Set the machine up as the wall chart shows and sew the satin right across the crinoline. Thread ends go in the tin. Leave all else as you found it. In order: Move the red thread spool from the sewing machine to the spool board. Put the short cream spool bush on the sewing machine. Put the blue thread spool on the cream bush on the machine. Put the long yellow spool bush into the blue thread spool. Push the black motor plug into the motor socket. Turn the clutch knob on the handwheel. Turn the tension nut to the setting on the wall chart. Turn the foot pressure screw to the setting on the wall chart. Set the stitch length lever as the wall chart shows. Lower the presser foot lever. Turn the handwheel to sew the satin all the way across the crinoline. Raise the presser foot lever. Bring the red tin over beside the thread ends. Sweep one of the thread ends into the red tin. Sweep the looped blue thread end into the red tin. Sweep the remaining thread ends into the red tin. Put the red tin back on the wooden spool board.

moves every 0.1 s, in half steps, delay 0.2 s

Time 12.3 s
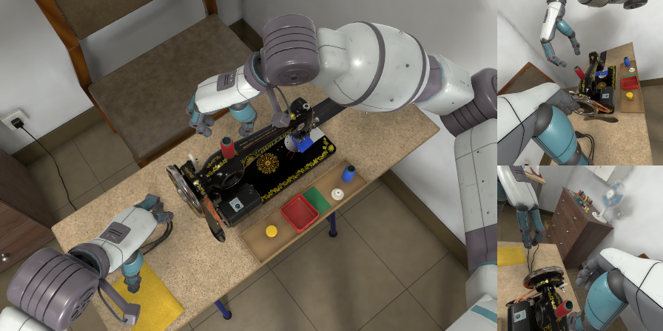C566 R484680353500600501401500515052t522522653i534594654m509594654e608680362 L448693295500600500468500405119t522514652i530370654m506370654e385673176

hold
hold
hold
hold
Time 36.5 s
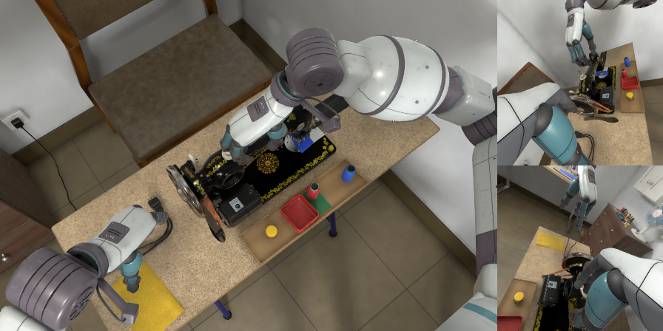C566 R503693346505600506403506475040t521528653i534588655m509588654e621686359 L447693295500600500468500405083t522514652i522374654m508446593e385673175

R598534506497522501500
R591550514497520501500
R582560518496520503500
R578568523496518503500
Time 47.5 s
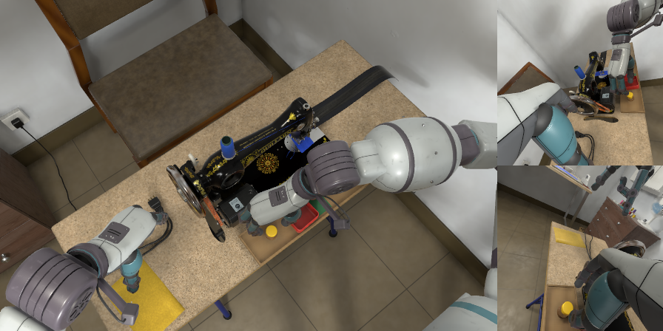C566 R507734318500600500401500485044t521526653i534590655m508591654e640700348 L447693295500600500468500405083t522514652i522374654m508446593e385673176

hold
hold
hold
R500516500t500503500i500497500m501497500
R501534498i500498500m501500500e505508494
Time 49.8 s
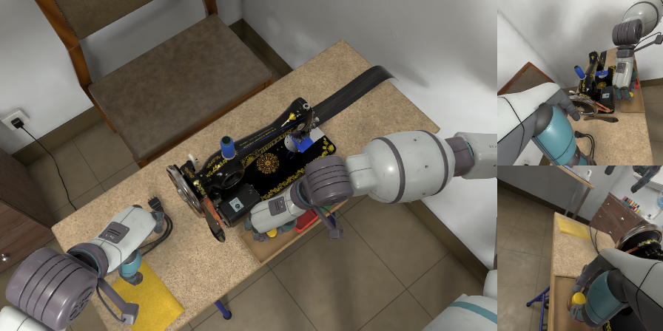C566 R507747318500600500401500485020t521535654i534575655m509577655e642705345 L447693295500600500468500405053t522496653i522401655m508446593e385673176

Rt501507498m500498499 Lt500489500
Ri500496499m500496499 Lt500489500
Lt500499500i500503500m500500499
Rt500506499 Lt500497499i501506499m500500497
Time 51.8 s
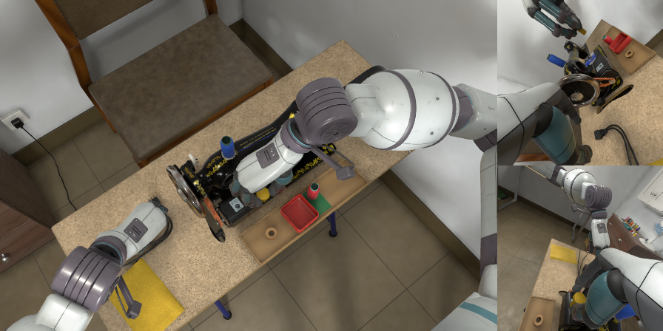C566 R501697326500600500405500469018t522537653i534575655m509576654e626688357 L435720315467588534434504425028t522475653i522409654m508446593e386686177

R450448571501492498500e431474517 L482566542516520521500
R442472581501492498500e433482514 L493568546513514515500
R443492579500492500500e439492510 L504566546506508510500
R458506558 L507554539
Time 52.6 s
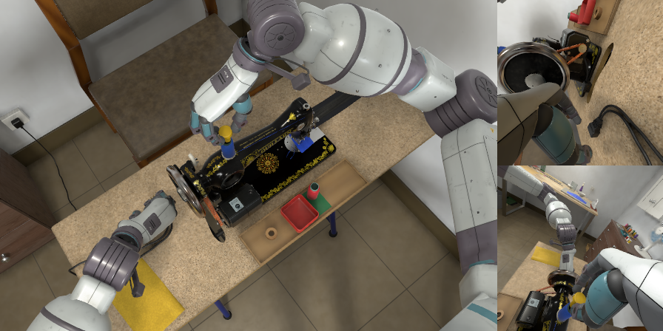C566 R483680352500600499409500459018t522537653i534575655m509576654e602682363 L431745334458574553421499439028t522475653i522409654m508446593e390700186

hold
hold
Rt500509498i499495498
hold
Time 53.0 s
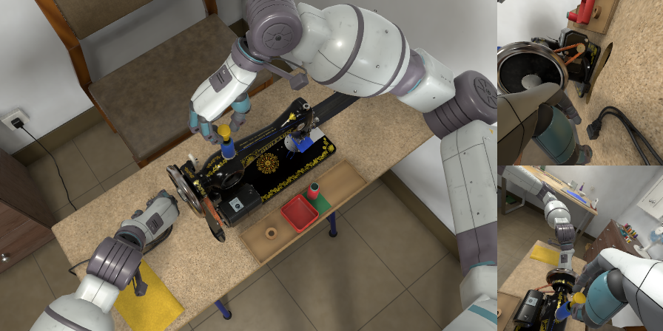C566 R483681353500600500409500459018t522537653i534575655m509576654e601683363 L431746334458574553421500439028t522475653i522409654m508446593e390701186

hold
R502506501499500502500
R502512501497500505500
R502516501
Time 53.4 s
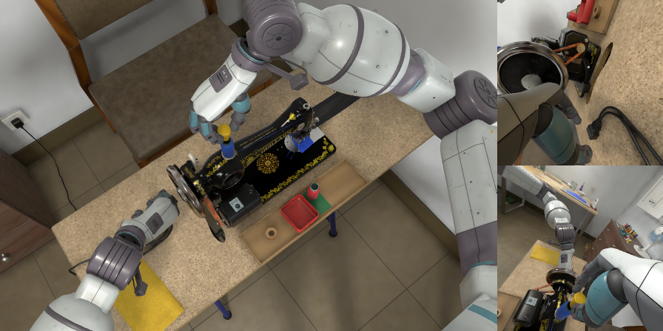C566 R483681353500600500409500459018t521537653i534575654m509576654e601683363 L431746334458574554421500439028t522475653i522409654m508446593e390701186

R502516501
R500516500
R500518500
R500520500
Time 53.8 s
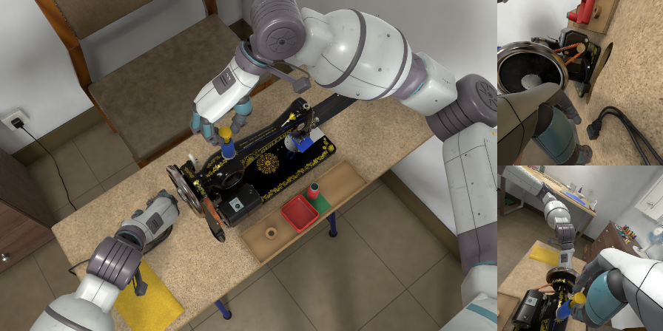C566 R483684353497600499409497459018t521537653i534575654m509576654e604685362 L431746334458574553421500439028t522475653i522409654m508446593e390701186

R500522500
R500518500
R500514500
R500508500
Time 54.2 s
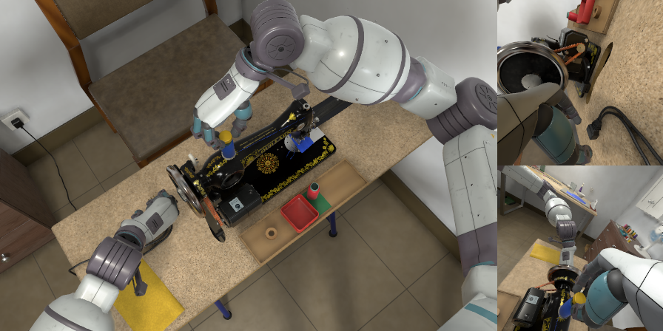C566 R483688353497600499409497459018t521537653i534575654m509576654e605687362 L431746334458574553421500439028t522475653i522409654m508446593e390701186

R500504500
hold
hold
Rt500504499i500498499m500498499
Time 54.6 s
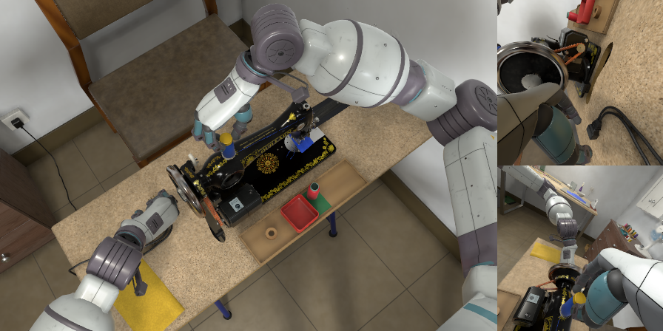C566 R483690353497600499409497459018t521537653i534575654m509576654e605688361 L431746334458574554421500439028t522475653i522409654m508446593e390701186

Rt501500500i500499500m500499500
Rt500499500i500501500m500501500
hold
Rt500499500i500501500m500502500
Rt500499500i500502500
Rt500495500i500506500m500506500
Rt500492500i500511500m500509500
Rt500494500i500509500
Rt500498500
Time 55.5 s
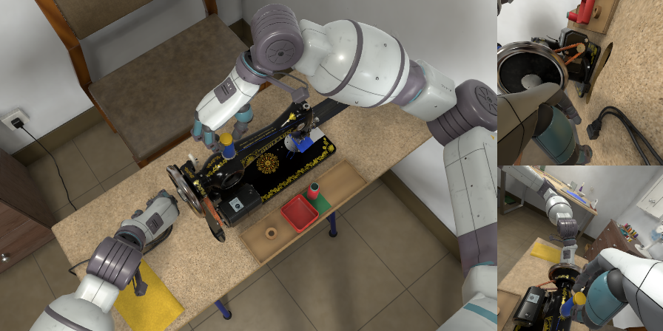C566 R483690353497600499409497459025t521534653i534578654m509580654e605688361 L431746334458574553421500439028t522475653i522409654m508446593e390701186

hold
hold
R501488498 L500506504
R504468493 L501518512502502501500
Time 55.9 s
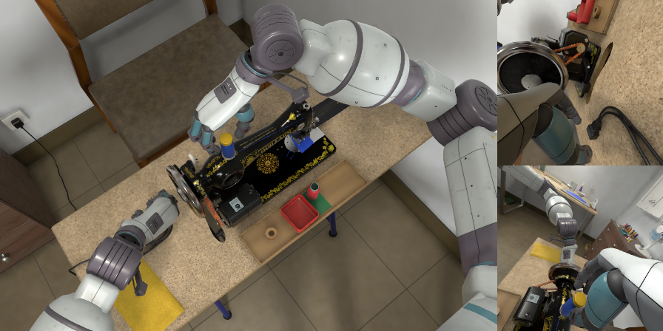C566 R483690353497600499409497459038t521529653i534587654m509587654e605689361 L431746334458574553421500439028t522475653i522409654m508446593e390701186

R521458493496504503500 L503528517
R548464497490512506500e557490492 L503532517500504500500
R573476505484518510500e596500482 L502530514
R587490509480520513500e617510471 L502524510
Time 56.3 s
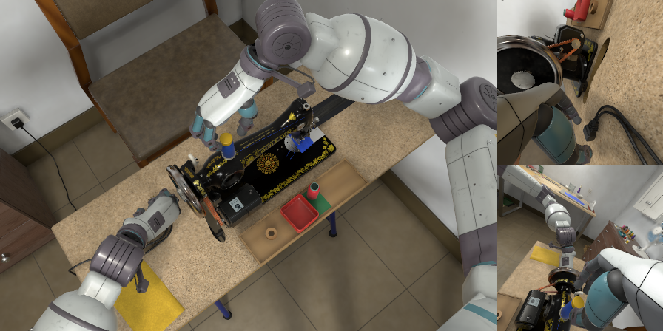C566 R486684351496600497408495461038t521529653i534587654m509587654e606687362 L431750337459573554420500440028t522475653i522409654m508446593e391703188

R579500508482520514500e611512465 L500518504
R560502505486516511500e592506467 L499508502
R537504502490510506500
R514502503
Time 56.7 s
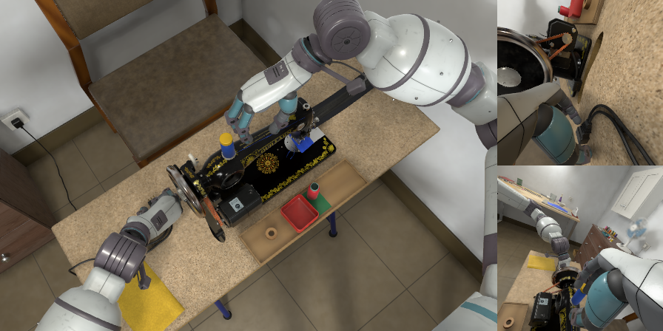C566 R503682352485598486404482477038t521529653i534587654m509587654e629687356 L432755339459573555419500441028t522475653i522409654m508446593e391705190

R502502501
hold
hold
Rt500499501i499502501m500499500
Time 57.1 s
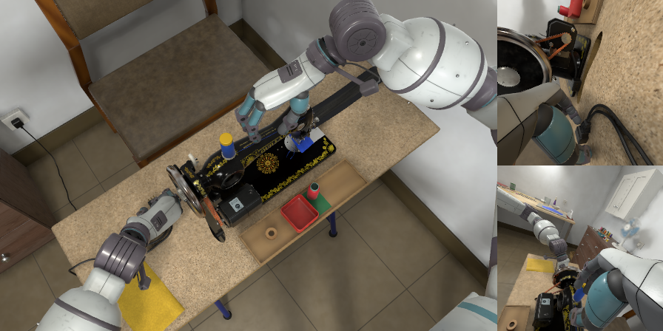C566 R506682352483597484404480480038t521529653i534587654m509587654e636688353 L432755339459573555419500441028t522475653i522409654m508446593e391705190

Rt500490502i498512503m499490495
Rt500477502i495525502m498477475 Li499500500
Rt500464499i493534499m499469452
Rt501471498i493526497m501479449
Rt500479496i492517495m501493469
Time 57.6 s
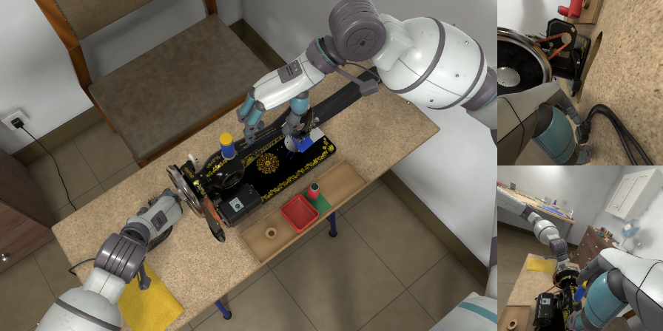C566 R506682352483597484404480480053t521514656i531606657m507569638e636688353 L432755339459573555419500441028t522475653i522409654m508446593e392705190

Rm501498489
Ri497505498m501499494 Lt499500500
hold
hold
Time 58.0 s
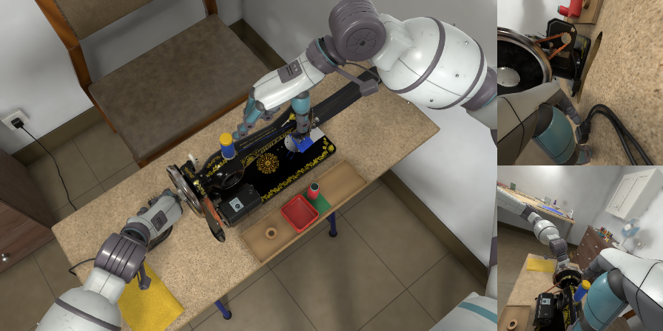C566 R506682352483597484404480480081t521487652i522624654m508555598e636688353 L432755339459573555419500441028t522475653i522409654m508446593e391705190

Rm500500499
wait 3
Re488522501
Re475544501
Re473546500
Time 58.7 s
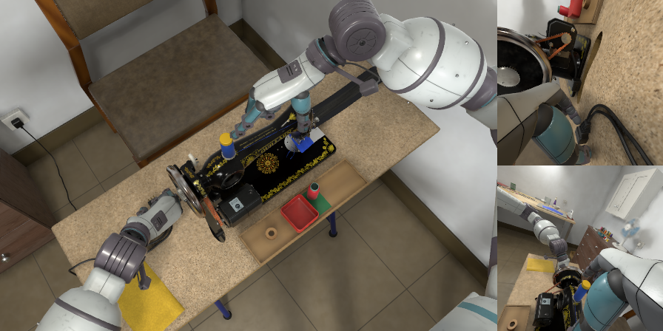C566 R506682352483597484404480480084t521487652i522629653m509554593e636688353 L432755339459573555419500441028t521475653i522409654m508446593e391705190

Re471544499
Re467546499
Re462548499
Re459548498
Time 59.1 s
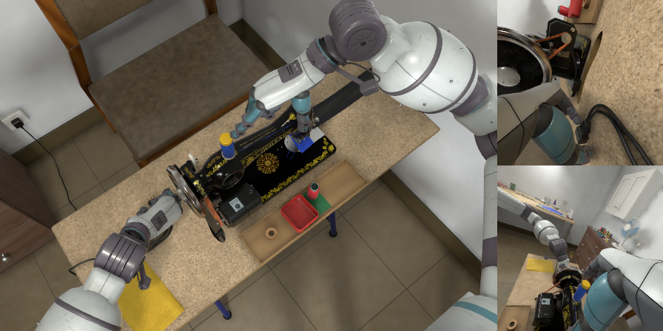C566 R506682352483597484404480480084t521486652i522629653m509554593e631697353 L432755339459573555419500441028t521475653i522409654m508446593e391705190

R503502504498502499500t501507502i500498501e465546494 Lt500499500i500501500
R522504513494506504500t500511502i499495502e504532487 Lt500496500i500504500
R545506527489512508500t500513501i499491501e550520476 L500500500
R567508540484520510500t500512500i500490501 Lt500496500i500505500
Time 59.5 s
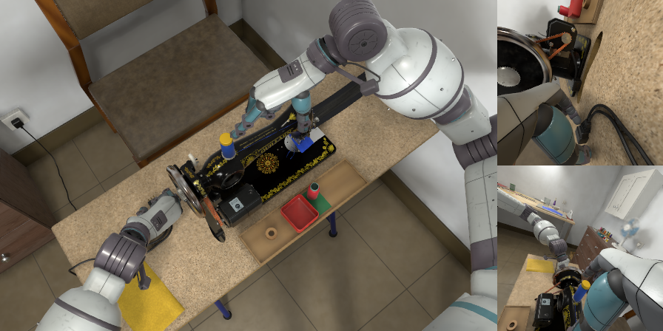C566 R506682353483597483404479480083t521487652i522628653m509554593e623708352 L431755339459573555419500441027t521475653i522409654m508446593e392705190

R579510548480524513500t500510500i500490500 Lt500496500i500505500
R583512550480524514500t500510500 Li500505500
R581512549480524514500t500511500i500494499 Lt500497500i500505500
R575516548480524514500t500511500i500493500 Lt500497500i501505500
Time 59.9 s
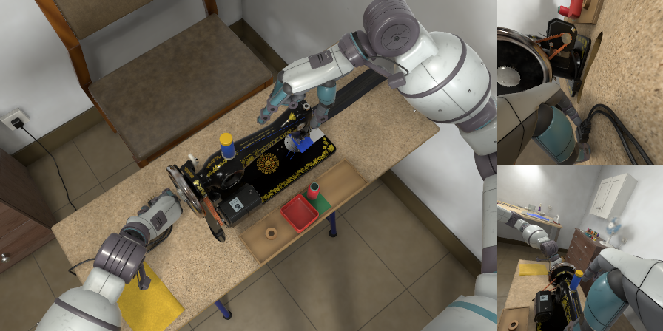C566 R518683360472593476404471496061t522503653i521615656m509554593e639711344 L432755339460573555419500441021t521471653i522413655m508446593e391705190

R570520548480524514500t500511500i500490500e546548442 Lt500496500i501505500
R567528549480526514500t500510500i500489500e522570442 Lt500496500i501505500
R561538548478526514500t500509500i500490500e522564442 Lt500496500i500505500
R555544547478524514500t500508500i500490500e521554444 Lt500498499i500504499
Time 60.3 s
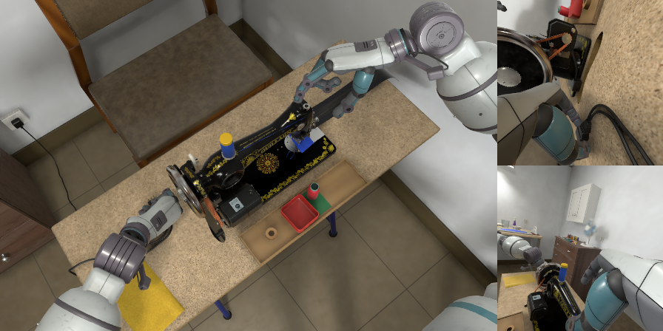C566 R534685370456584468410460518043t521516653i521606655m509554593e656717331 L432754339460573555419500441015t521467653i523418655m508446593e391705190

R549548546480524513500t500508500i501490500e514554444 Lt501489497i502512496m500500497
R542556545480526513500t500509500i501489500 L500496500500506500500t502479494i503521493m501501496
R536562544478526514500t500508500i501489500 L504486497500516500500t502484496i503516495
R533566541480524514500t500503500i501494500 L506486496500526500500t501490498i501509498m500500496
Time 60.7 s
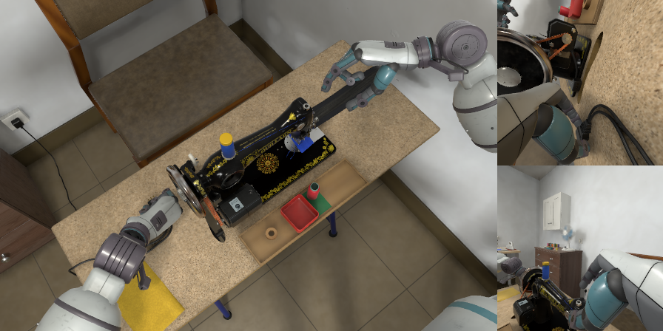C566 R546694380441573466421455541027t521527653i521593655m509554593e660730318 L432754339460573555419500441012t521466653i523421655m508446593e391705190

R531568542480524514500t500499500 L509494495498532499500t502487497i502511497m500500496e487456503
R519580538480524513500t500504499i501494499m500500499 L507498495498534499500t502484496i502514496m500500496e489462504
R505592531483522512500t500500499i500498500m500501500 L507498495500534500500t502482495i503518494m500500496
R484596514489514508500t500501500i500498500 L509500495501536498500t502480494i503520493m500500496
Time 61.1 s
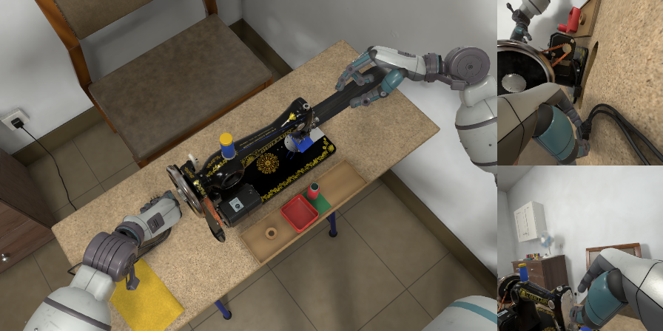C566 R553706390427560467436455562016t521532653i523584655m509554593e659742306 L434753338470573561410500456011t521465653i523421655m509446587e389698190

R465592498t501506499i501494499m500500498 L508498497499536497500t502478493i503523492m500500496
R464572491500502500500t500501501i499500500m499500500 L508498497498536499500t502476493i504523492m500500496
R474548494i500501500m500500501 L510500498498536499500m500499497
R487526496 L510500498500536500500e506514523
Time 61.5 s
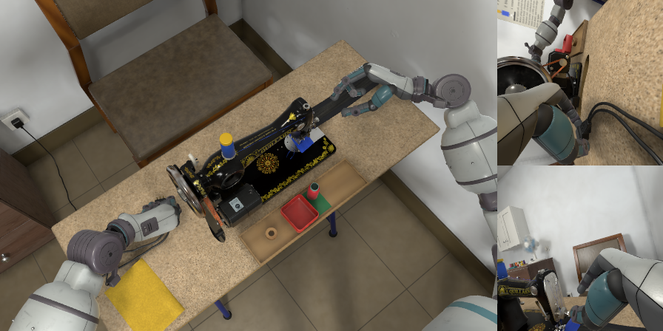C566 R551726394420552470446458572012t521535653i523580655m509555592e654754297 L436752337486573567402500480010t522464653i523421654m509446582e389697191

R492512498t500499500i500502500 L510500498500536500500e506510529
L510500498498534499500m500499499e506510532
L511502501498534499500e508512538
L511500501500536500500e509510540
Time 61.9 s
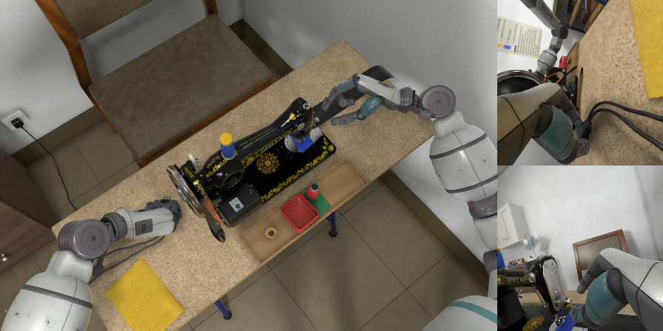C566 R547733394420552471446457573012t521535654i523581655m509555593e651757295 L439752337505573568400500507010t521464653i524421655m509445579e391701195

L511500501500536500500e510508543
L510502503498536499500e512504548
L510504503498536499500
L510504503499534502500
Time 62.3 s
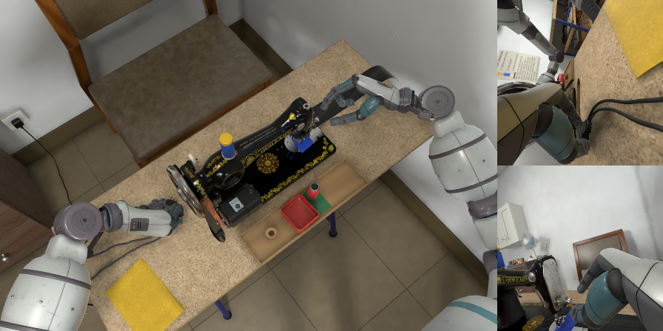C566 R547733394420552471446457573013t521535653i523581655m509555593e651757295 L442752336523573565406500533011t521464653i524421655m509444579e392703203

L510504503499534502500
L512502503497536501500
L512504503497536501500e517492560
L511504505499534502500e516490557
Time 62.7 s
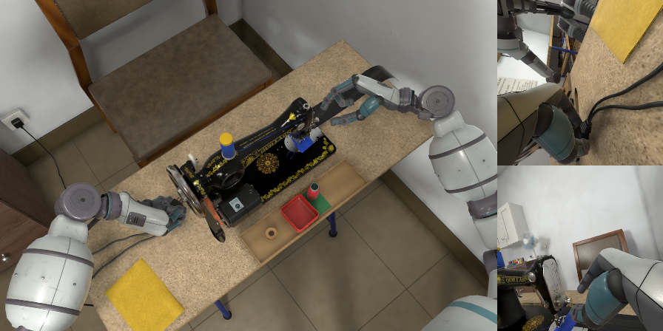C566 R547733394420552471446457573013t521535653i523581655m509555593e651757295 L445753336539572557418500557011t521464653i524421655m509444579e395704213

L511502505499534502500e519494556
L514504507497526501500e519498547
L517504511499514502500e515498534
L513502509499506502500t503478493i503522492e508498520
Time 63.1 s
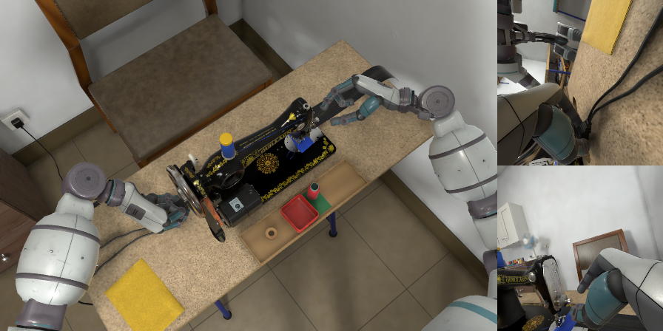C566 R547733394420552471446458573013t521535653i523581655m509555593e651757295 L448753336552573545435500576011t521464653i524421655m509444579e399703225

L507500504t503485496i502515495
L502500501t502491498i501510498m500499499
hold
hold
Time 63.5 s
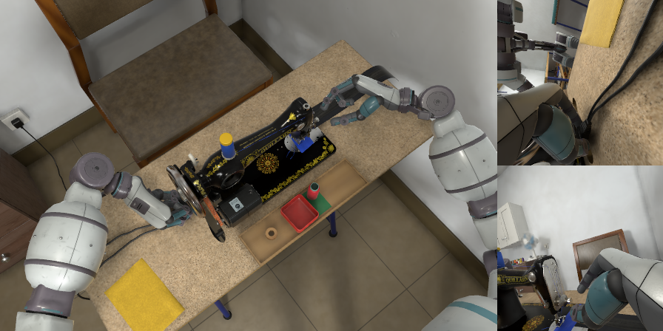C566 R547733394420552471446457573013t521535653i523581655m509555593e651757295 L451754338555573541440500580011t522464653i524421654m509444579e401703230

L502500501500502500500i501511497
hold
L500500500
hold
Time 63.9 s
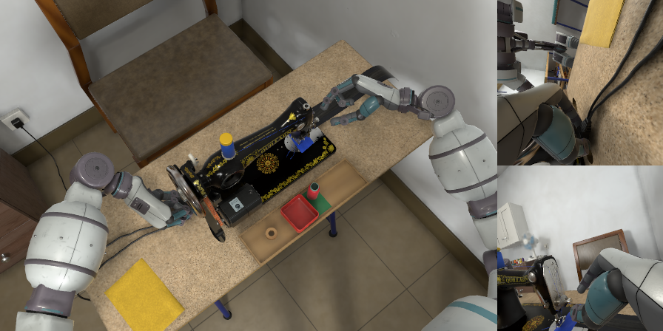C566 R547733394420552471446457573013t521535653i523581655m509555593e651757295 L451754338555573540441500580012t523465653i523420655m509443578e401703230

hold
hold
hold
hold
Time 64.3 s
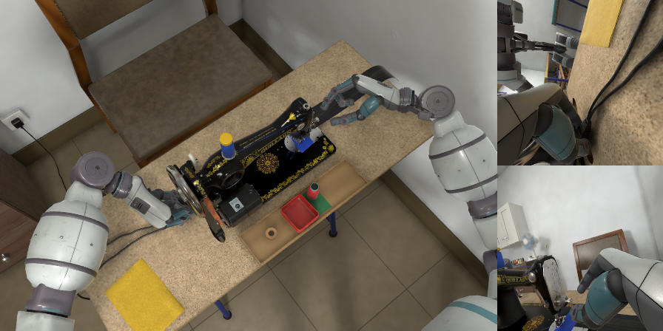C566 R547733394420552471446457573013t521535653i523581655m509555593e651757295 L451754338555573540441500581012t523465653i523420655m509443578e401703231

Lt499491498m500501501
hold
L504500502
L509502504500502500500
